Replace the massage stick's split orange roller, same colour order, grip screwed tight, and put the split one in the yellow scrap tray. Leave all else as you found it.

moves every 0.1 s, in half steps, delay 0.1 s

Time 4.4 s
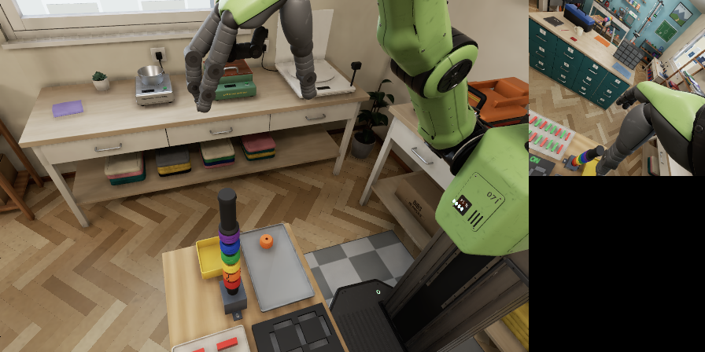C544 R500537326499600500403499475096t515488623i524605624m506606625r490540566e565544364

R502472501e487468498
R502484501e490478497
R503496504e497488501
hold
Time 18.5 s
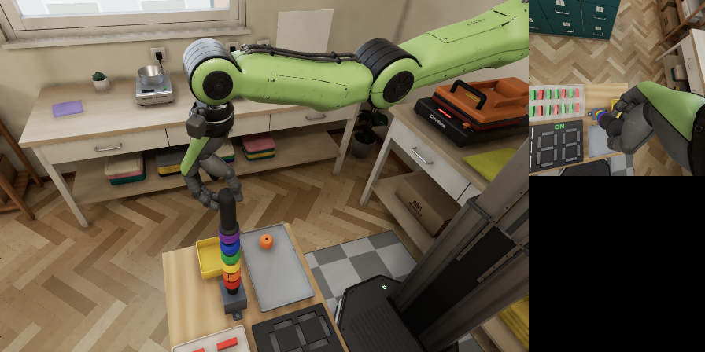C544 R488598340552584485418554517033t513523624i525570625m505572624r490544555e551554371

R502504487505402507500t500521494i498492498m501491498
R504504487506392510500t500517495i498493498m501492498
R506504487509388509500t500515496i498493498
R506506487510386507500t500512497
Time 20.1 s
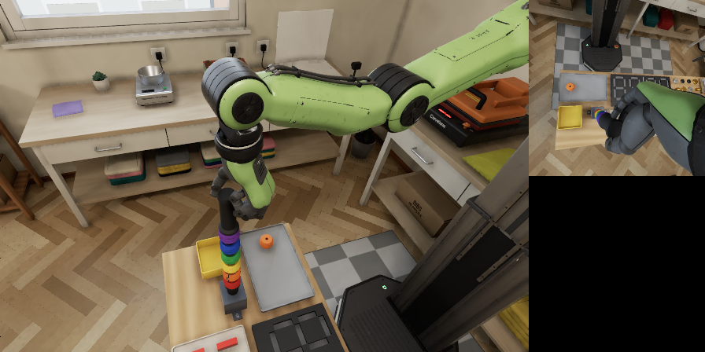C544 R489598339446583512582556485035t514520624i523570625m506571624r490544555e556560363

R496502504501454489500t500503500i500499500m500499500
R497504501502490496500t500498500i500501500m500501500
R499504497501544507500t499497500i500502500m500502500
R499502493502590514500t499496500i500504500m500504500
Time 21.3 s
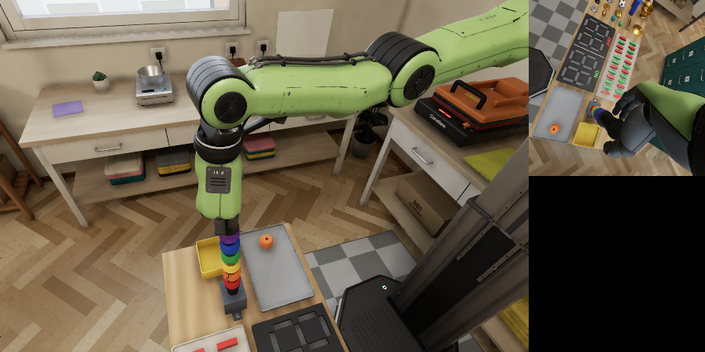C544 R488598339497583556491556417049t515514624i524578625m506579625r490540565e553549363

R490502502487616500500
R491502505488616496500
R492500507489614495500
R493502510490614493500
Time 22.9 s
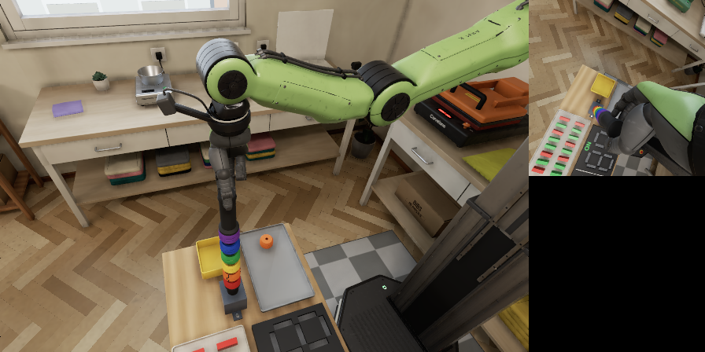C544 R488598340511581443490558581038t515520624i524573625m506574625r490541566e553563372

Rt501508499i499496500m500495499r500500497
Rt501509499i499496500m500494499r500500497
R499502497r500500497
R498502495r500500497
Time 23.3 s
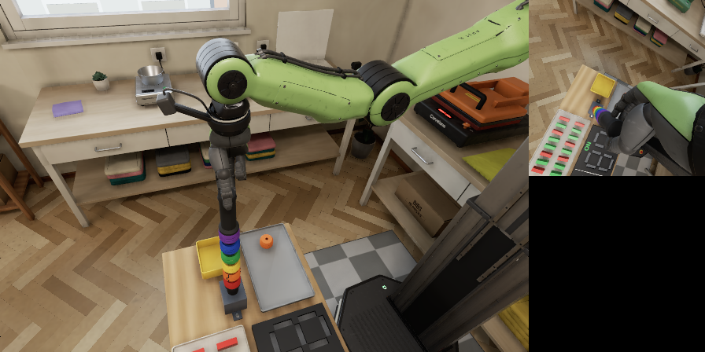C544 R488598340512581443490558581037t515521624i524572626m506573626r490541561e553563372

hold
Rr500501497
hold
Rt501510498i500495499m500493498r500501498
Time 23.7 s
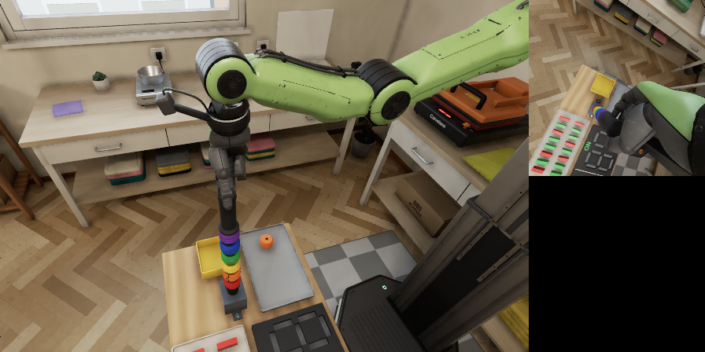C544 R488598340512581443490558581037t515521624i523572626m506573626r490541558e553563372

R498502495498482504500t501512498i500494499m500492498r500501499
R496502494496448507500t501514497
R493502492496420509500r499501499
R492502489498402508500
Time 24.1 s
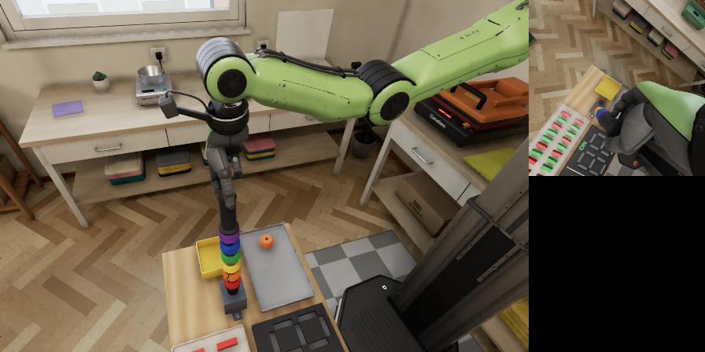C544 R488598340523581446468559575037t516521624i524572626m506573626r490542556e553563372

R491502487499392506500
R493502483500390504500
R497502483501390507500t499511498i499495499m501493498
R500502482502390510500t498509498i499496499m501494498
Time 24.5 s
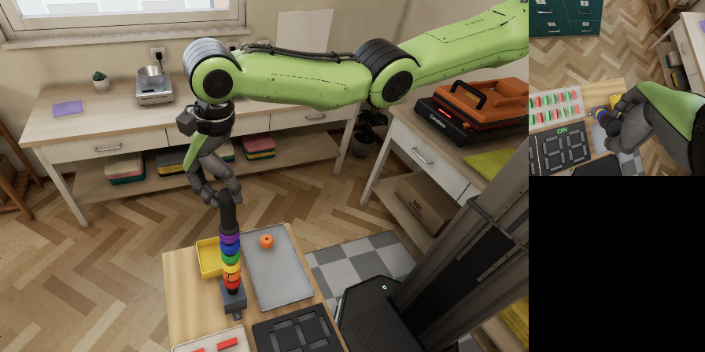C544 R488598340552583477423556529036t516522624i524572626m506573626r489543556e551554371

R502502483504392511500t498510498i499495499m501493498
R504500482505390512500t499511498i499494499m500492498
R507502486508390511500t500512498
R509502487509392509500t501510498
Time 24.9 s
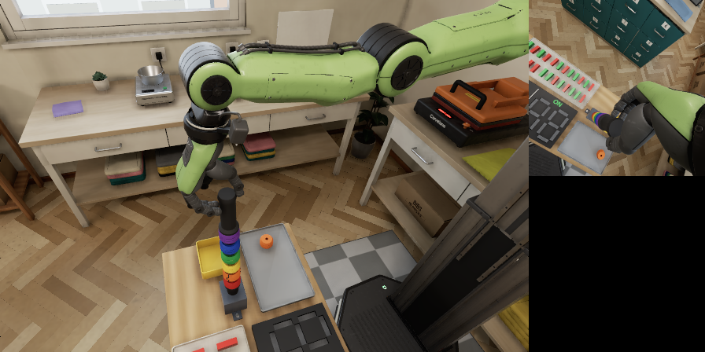C544 R488598339545587522421550464034t514522624i524571625m506572626r489543556e551547368

R510504489511392505500t502511498
R511504492513390502500t501512498
R512504495514390498500
R511506496513390495500t500513497
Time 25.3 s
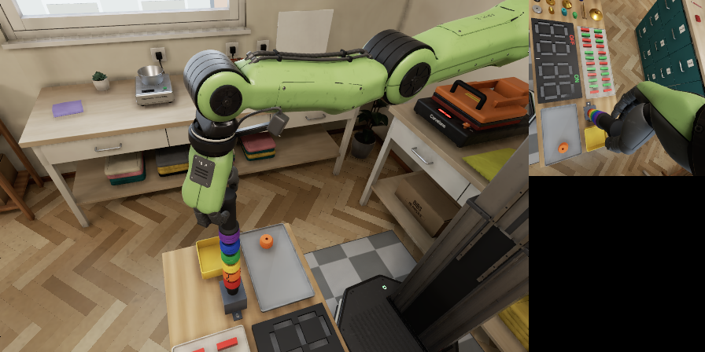C544 R488598338510585552469553421034t515522624i524570625m506571625r489543556e552548365

R512504499512392493500
R510504503512392490500
R508504506511390487500i500497499m501496499
R506502510508390488500
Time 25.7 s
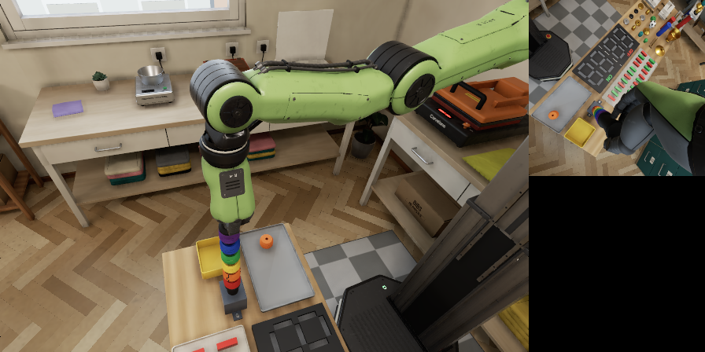C544 R489598338470581550537559428036t516519625i523569625m506570624r489543556e554551362

R504502511503390490500
R501500512502392492500
R496500512500398491500
R496500509502412487500t497516497i499499500m500497500
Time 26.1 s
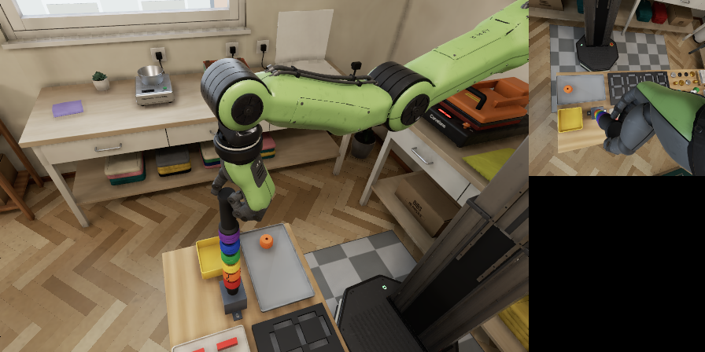C544 R489598339447583516580556479035t516519624i524568625m507570624r489543556e556560363

R495500506502438487500t498507499i500499500m500498500
R495502502501470494500t500499501i500499500m500499500
R496502500501492498500t500497500i500500499m500501499
Rt500497500i500501500
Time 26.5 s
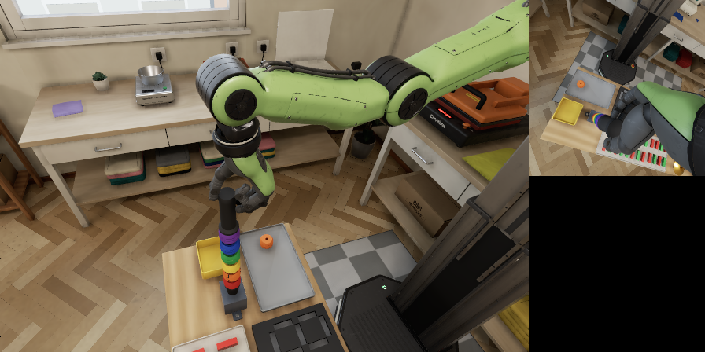C544 R489598339450586496586550511036t517519625i524570625m507570625r489543556e555558364

hold
Rt500499500m500501500
R499502497500526504500t500496500i500506500m500506501r500499502
R501502494501570512500t499497500i499508500m500506501r501498506
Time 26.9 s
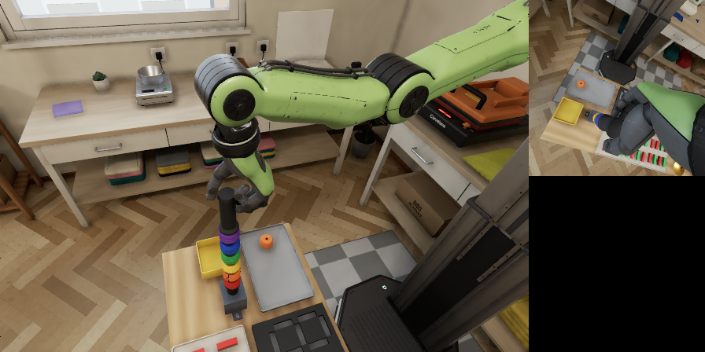C544 R489598339450586498586550509040t516517625i524572625m507572624r489543556e555557364

R501504489502602514500i499508500m500505501r501497507
R497504487501614512500t499500500i500503500r500499506
R496502489499616511500i501500500r500500504
R495500493496616512500r500500503
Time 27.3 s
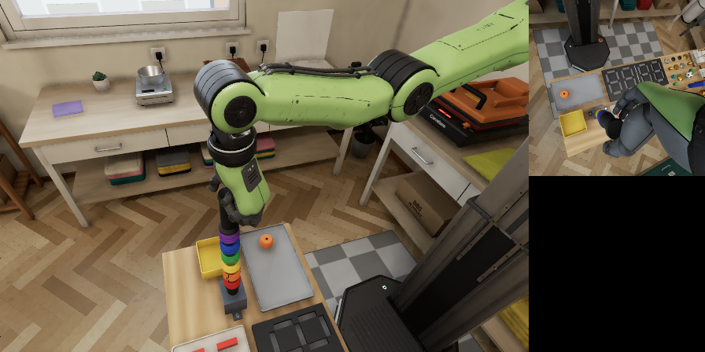C544 R488598338458581541558558444050t515514625i524580625m507578625r490540564e554552362

R494502495493616510500
R493502496490616511500
R490502497489614508500
R489502499488614505500
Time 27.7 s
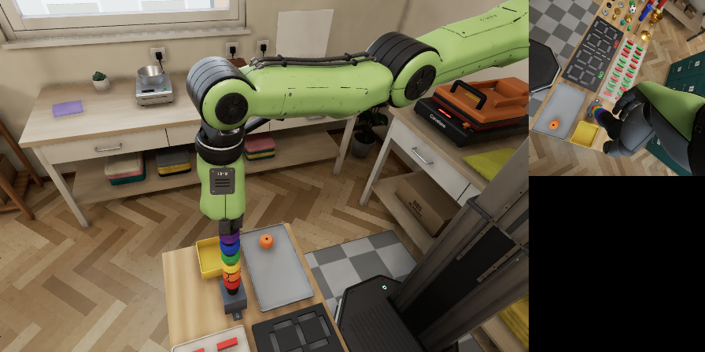C544 R488598339491582556500557418049t515514625i524579625m507578626r490540566e553548363

R490500502487616503500
R491502505487616500500
R490500506488614496500
R493502510490614493500
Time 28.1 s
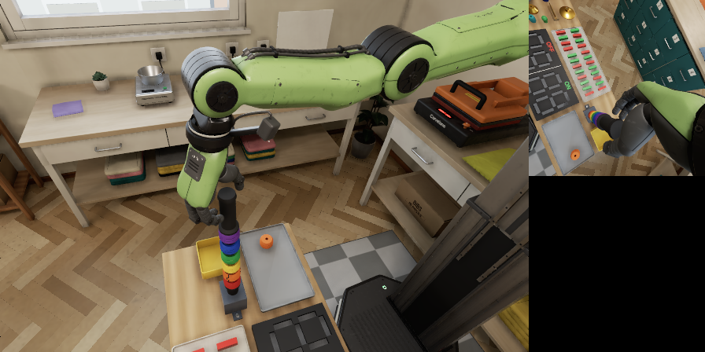C544 R488598339538587532430550449049t515514625i524579625m507578626r490540566e551547367

R496502509492616489500
R497506510495616488500
R497502510496616489500
R502504510497614492500
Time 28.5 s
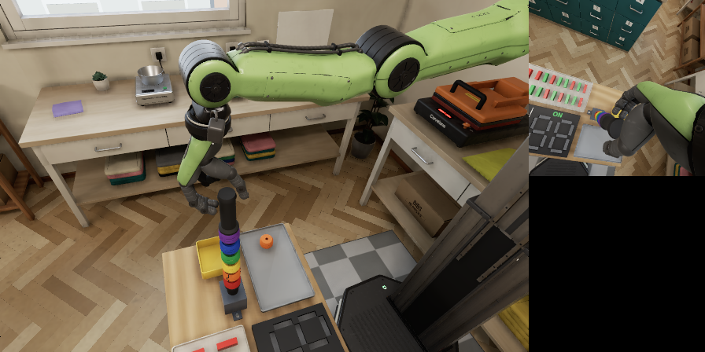C544 R488598339554584492416554507049t515514625i524579625m507578626r490540566e550548369

R504502511499616493500t500505500i499495501m500495500
R506504510499616493500
R508502506501612494500t500505500i500495500m500494500
R510502503503606490500t500505500i500493500m499500500
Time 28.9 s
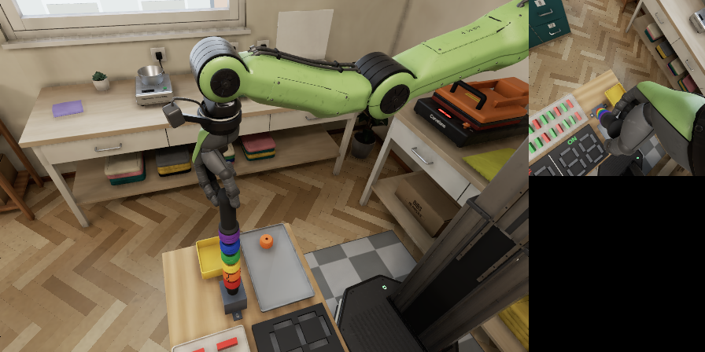C544 R488598340532581452453558566042t515519625i523575626m507576626r490540566e552560372

R509502500504578491500i500494500
R505502498503538495500t500502499i500498499m500497499
Rt501506499i499496499m500495499r500500499
Rt502512497i498493498m500493498r500500497
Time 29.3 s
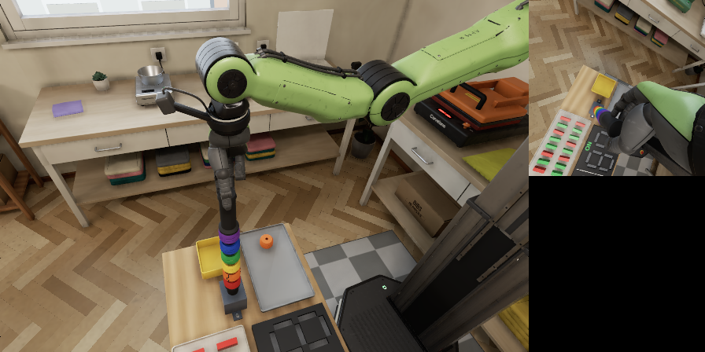C544 R488598340511581443490558581039t515520624i525573626m506575626r490540566e553563372

Rt502514497i498492498m500492498
R500502496499480502500t502514497i498492498m500491498r500500497
R497502496496448507500r500500497
R495502493496420509500
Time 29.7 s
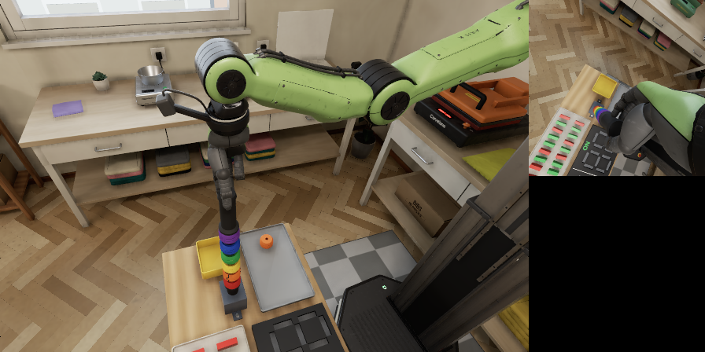C544 R488598340520581445475559577036t517521624i524572625m506573626r490540562e553563372

R492500489498402508500t498514497i499492499r500500497
R493500488499394506500
R494500486499390506500t497514497r500501497
R496500485501390507500
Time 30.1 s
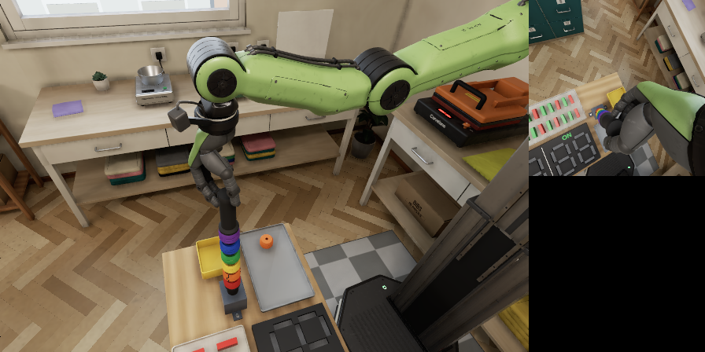C544 R488598340547582467431557544036t517521624i524572625m505573626r490540559e552558372

R499500484502390510500
R503500486503390513500t498513497r500501499
R505502485505390512500
R506502487508390511500
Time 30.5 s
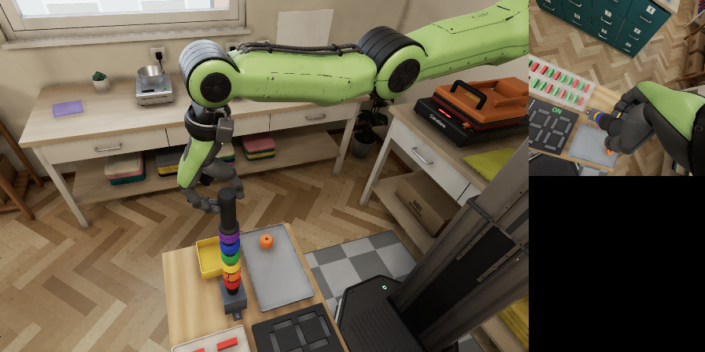C544 R488598339550586511416551480035t516523624i524571626m506573626r490542557e550549369

R508502488509392509500t499512498r500501499
R507504490511392505500
R509504491513390502500
R510504494513390497500
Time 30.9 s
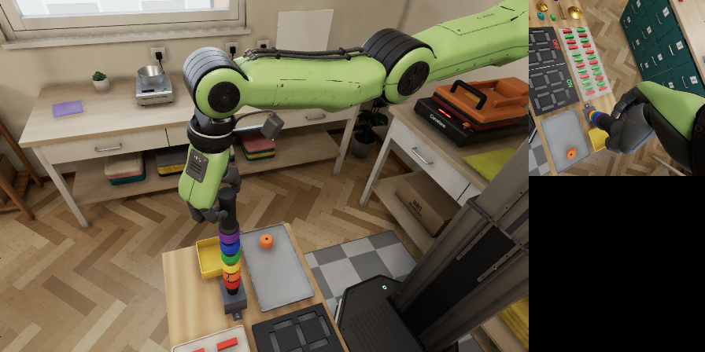C544 R488598339520586547453551428034t515522624i524570625m506572625r490543556e552548366

R511506496513392495500
R509506500512392493500
R510504503512390490500i499495499m500495499
R508504506510390489500
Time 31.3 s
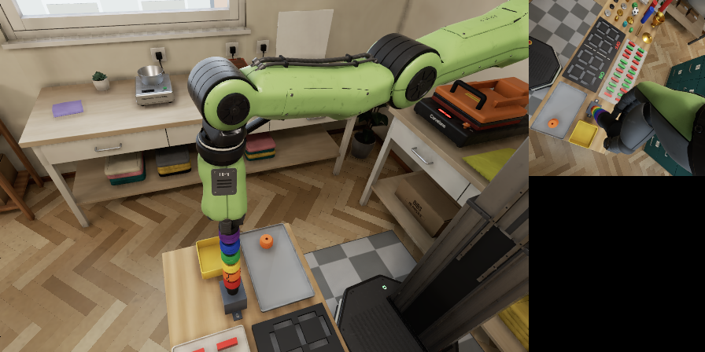C544 R489598338474581553528559424036t517520625i523569625m506571625r490543556e554551362

R505504507505390489500t497516496i500496499m501496499
R502502510504390491500
R499502511502390492500
R497500510501398489500t496516496i499498499m501498500
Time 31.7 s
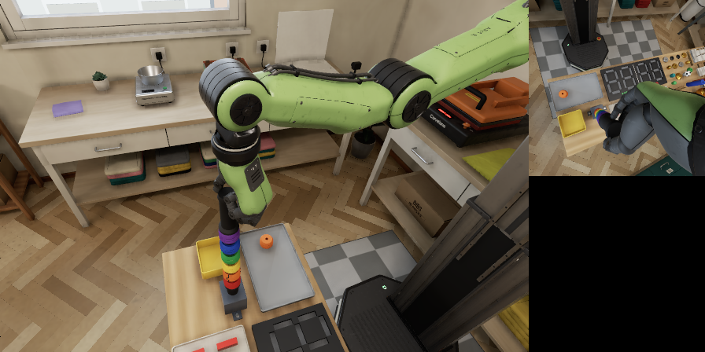C544 R489598339449582526574557464035t517519625i524568625m506570624r490543556e556558362

R494500508503412486500
R493502505502438487500t498508499i500498500m500499500
R497502501502472492500t500498500i500499500m500499499
R499502497501518503500t500496501i500501500m500501500
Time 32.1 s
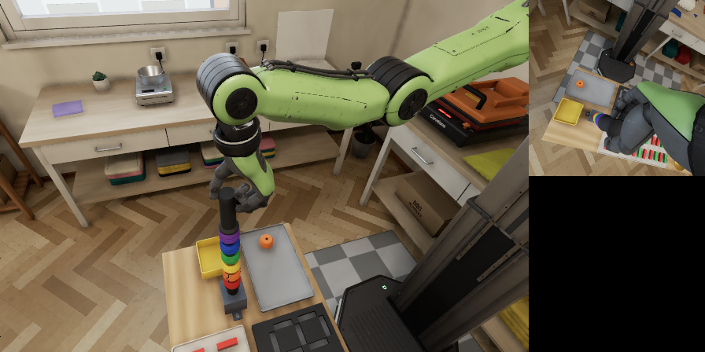C544 R489598339450587497586550510035t517520624i524570625m506570624r490543556e555557364

R497502492501570512500t500495500i500503500m500504500
R496502489501604516500t500495500i500504500m500505500
R496500489501614512500i500507500m500505500r500499504
R495502491500614509500t499499500i499506500m500504501r500497506
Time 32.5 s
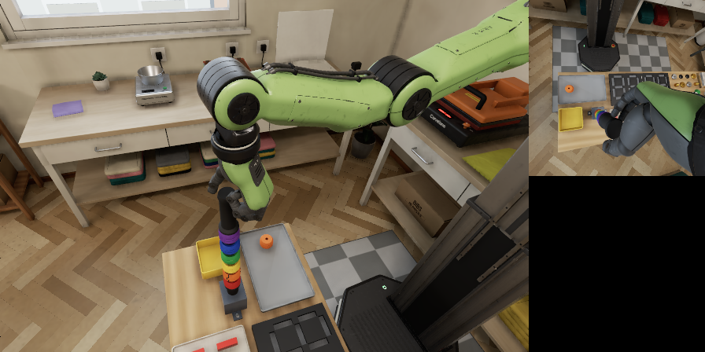C544 R489598338449582526575557465045t517515624i524574625m506575624r490543556e555557363

R493502492497616510500m500503501r500497507
R494502495495616511500r500499506
R493502496490614511500
R492502498488614510500t499500500
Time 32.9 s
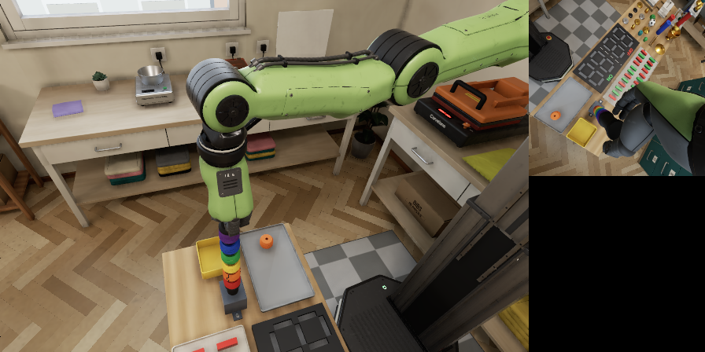C544 R488598338481581555519558421049t516514624i523579625m507578625r490540564e553547362

R491502500488616507500r500500501
R487500503487616503500
R488502505487616498500
R492500507488614496500
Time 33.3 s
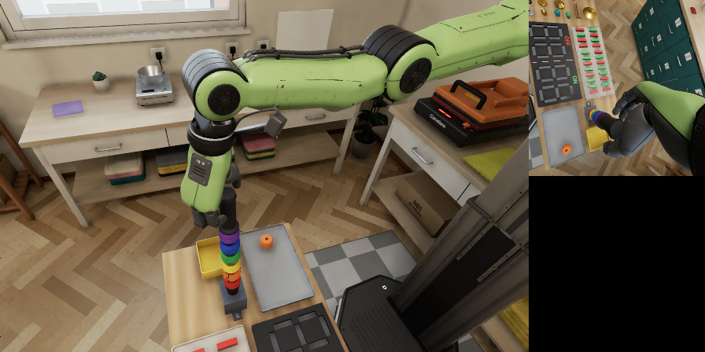C544 R488598339524586545449551431050t515514624i523579625m507578625r490540566e552547365

R494502508490614493500
R494504508492616489500
R495502511495616488500
R499504511496616489500t500501500
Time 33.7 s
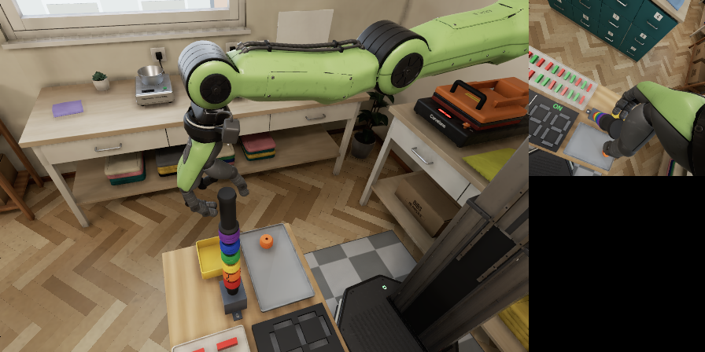C544 R488598339552585504416553490050t515514624i523579625m507578625r490540566e550546369

R502504510497616492500
R504502511499616493500t500505500i500495500m500495500
R506502510499616493500t500505500
R508502506501612494500t500505500i500496500m500495500
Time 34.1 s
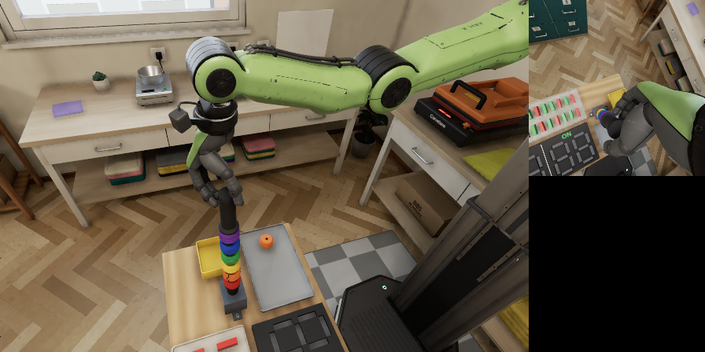C544 R487598339537581455446558561043t515518625i523575625m507576625r490540566e552559372

R510504503503604490500t500504500i500496500m499500500
R509502500504578491500t500504500i500496500
R505502498503538495500t500501500i500501500m500499500
Rt500505499i499498500m500496499r500500499
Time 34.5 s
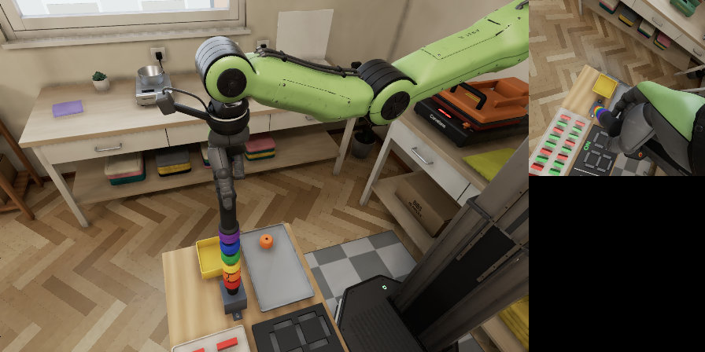C544 R488598340512581443489558580039t515521625i524573625m506576625r490540566e553563372

R501502498501500498500t501510498i499495499m500493498r500500497
Rt501513497i499493499m500492498
R501502498r500500497
R499502497499482502500t501508498m500493499r500500497
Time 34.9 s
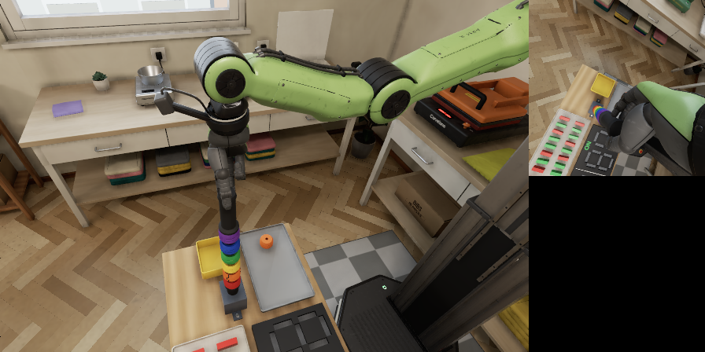C544 R488598340512581443490558581036t515523624i524573625m506575625r490540563e553562371

R497502496496450507500i499495499
R494502495496420509500t500510498r500500497
R493502492497400510500t499512498i499494499
R493500488499392506500t498514497m501494498r500501497
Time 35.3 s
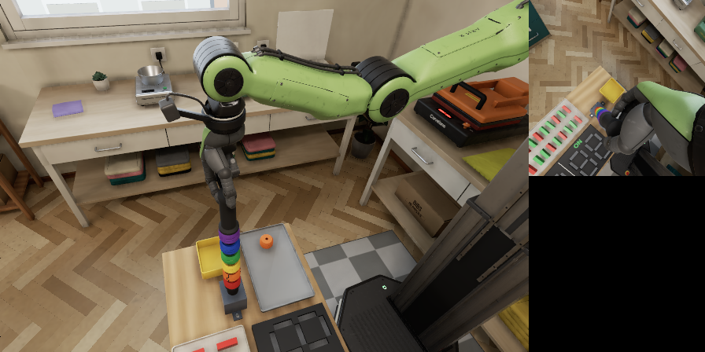C544 R488598340532581451455558568037t517521624i524572625m505573625r490540559e553562372

R494500486500392504500t498515497i499494499m501493498
R496500485501390507500t497514497
R499500484501390512500r500501499
R501500485503390513500i499493499
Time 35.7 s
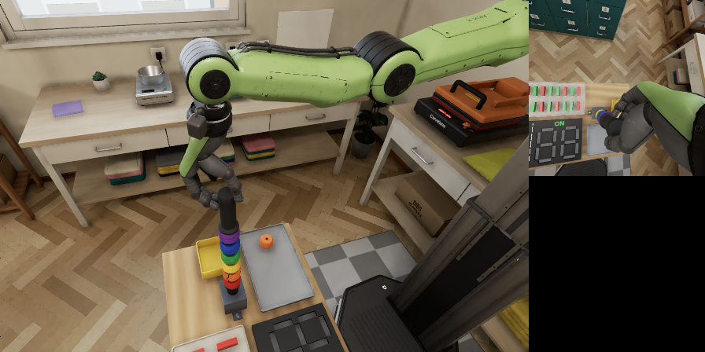C544 R488598339554584494416554505035t516523624i524572625m506574625r490541557e550550370

R503502486505390512500t499510498i499495499m500493498r500501499
R504502487506392510500t499508499m500494499r500501499
R506504487509392509500i500496499m500495499
R510504489511390505500
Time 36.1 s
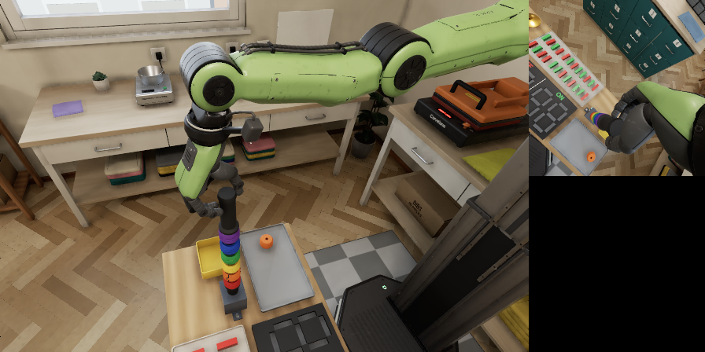C544 R488597339538587531429549450034t515523624i523571625m506572625r490543556e551547367

R511506492513390502500t499510498
R510506494513390497500t500511498
R511506496513392495500t500513497i499496499m500495498
R510506498512390493500t499514497
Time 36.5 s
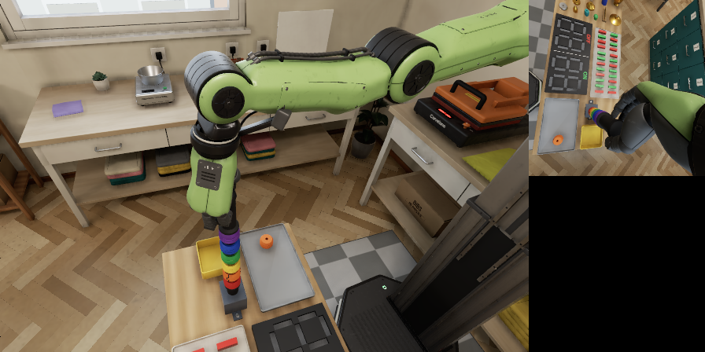C544 R488597338500583555486555418034t516522624i524570625m506572625r490543555e553547364

R510506503512390490500
R509504504510390489500i500497500m501496500
R505504507506392487500
R503502508505390489500
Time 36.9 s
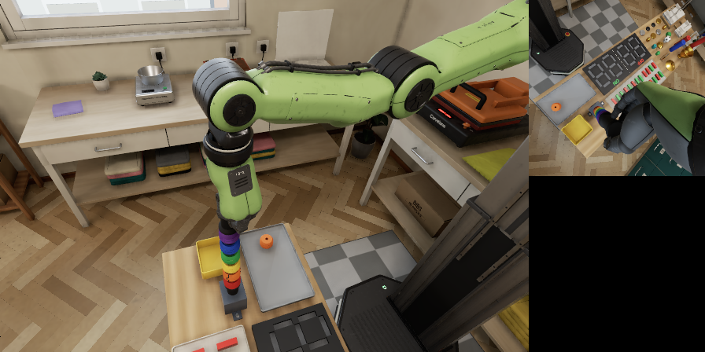C544 R489598338461581544551559437035t516520625i524569625m505571624r490543555e555553362

R501502512502390492500
R499502511500398491500
R496502509503412486500t496516497m500497500
R493502505503438486500t498508499i500499500m500499500
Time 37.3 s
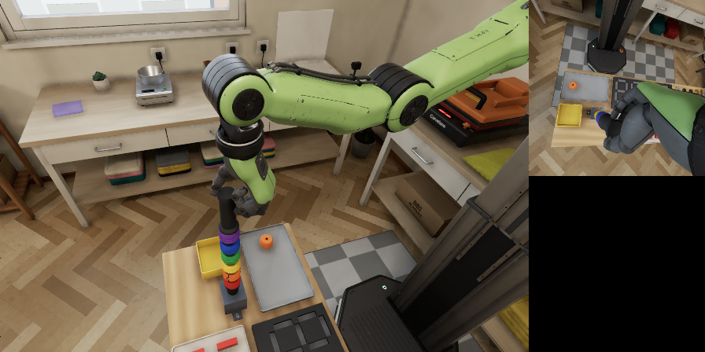C544 R489598339446584507584554492035t517520625i524569625m506571625r490543555e556561363

R495504502502470492500t500499500i500499500m500500499
R498504499t500496500i500501500m500501499
Rt500496500i500502500m500502500
Rm500501500
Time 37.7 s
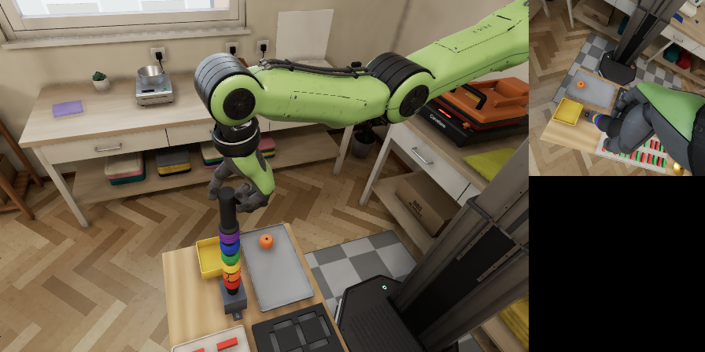C544 R489598339450587497586550511038t517519625i524571625m506572624r490543555e555556364

hold
R498502499500526504500t500495500i499506500m500505500r500499503
R501502494500570513500t499496500i499508500m500506501r500498506
R501502489501602516500t499498500r500498508
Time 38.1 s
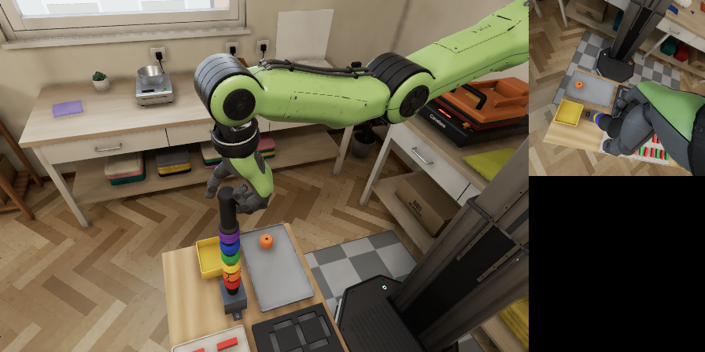C544 R489598339448585504585552499046t516515625i524575625m506575624r490542557e555556364

R499502488501614512500i500502500
R496502489500616509500r500500504
R495502491497616510500i500499500
R492502494495616511500
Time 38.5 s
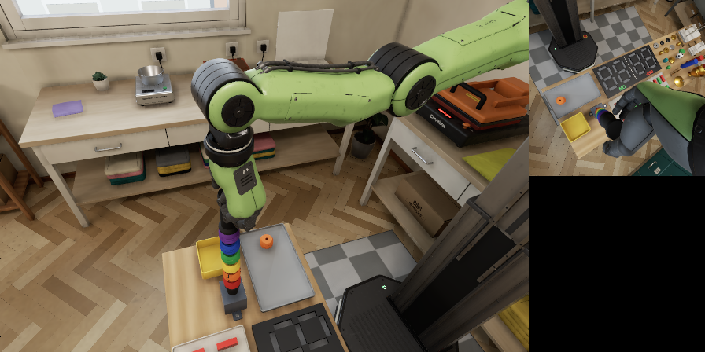C544 R488598338462581545552559438050t516514625i524579625m506578625r490540565e554552362

R491502496490616511500r500500501
R492500498488614510500
R491502500488614507500
R489502504487616503500
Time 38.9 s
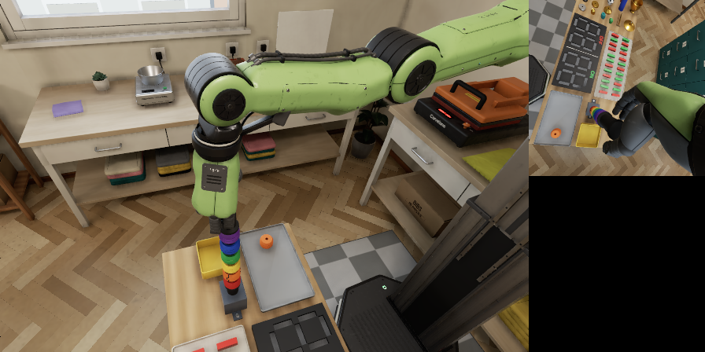C544 R488597338502583555482555418049t516514625i524579625m506578625r490541566e553547363

R491502505487616498500
R490502506488614496500
R492502507490614493500
R496502509492616489500
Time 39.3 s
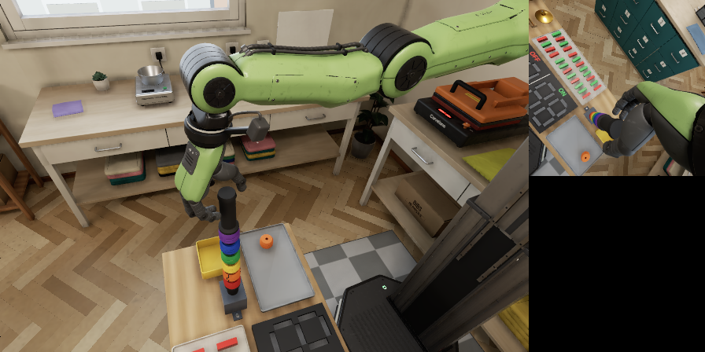C544 R488598339541587527425550456049t516514625i524579625m506578625r490541566e551547367

R496502512495616488500
R498504513496616489500
R502504510497616492500
R505504509499616493500t499505499i500495500m500495500
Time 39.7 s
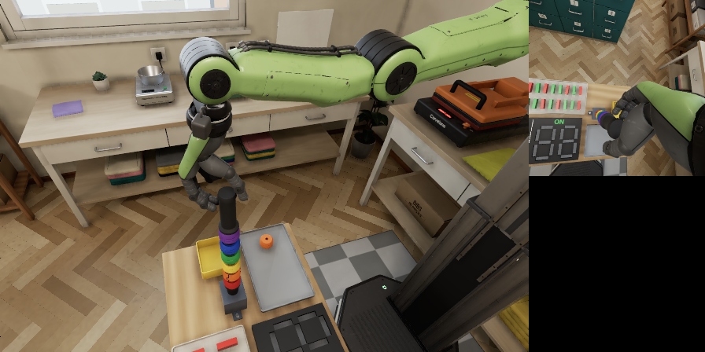C544 R488597339552583480421556525049t516514625i524579625m506578625r490541566e550550370

R507502508499614493500
R507502508502612492500t500505500i500495500m500495500
R509504504504606488500t500504500i500496500m500500499
R507502499504578491500i500499500
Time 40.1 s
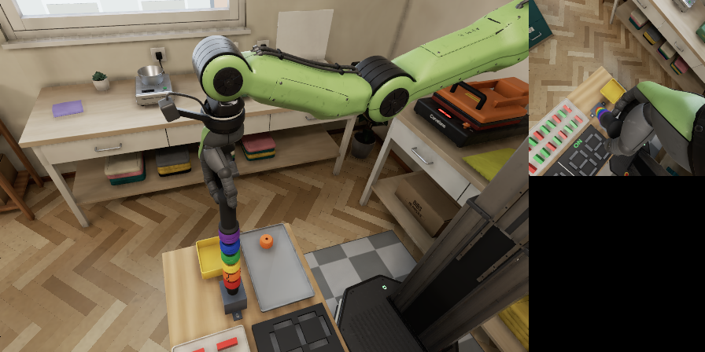C544 R488598340524581446468559574040t515519624i524574625m506574625r490541566e553561372

R505502498503538495500i500499500m500497500
R503502499t501507499i499496499m500494499r500500498
Rt501508499i499495499m500493499r500500497
Rt501509498r500500497
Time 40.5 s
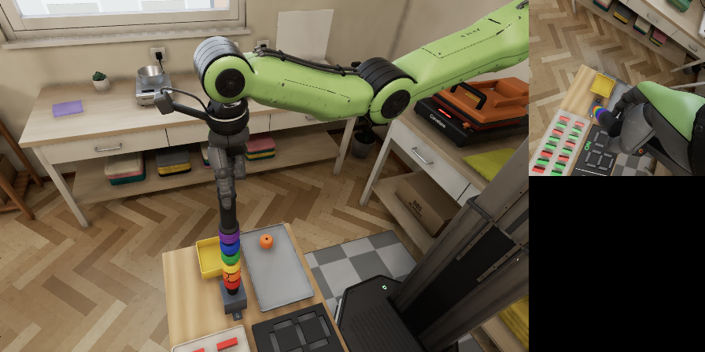C544 R488598340512581443491558581038t515521624i524573625m506575625r490541565e553562371

R499502497498480504500t501511498i499495499m500492498r500500497
R497502496496448507500t501512498i499494499r500500497
R494502495496420509500t500513497i499493499m500491498r500500497
R493502492497402510500t498513497r500500497
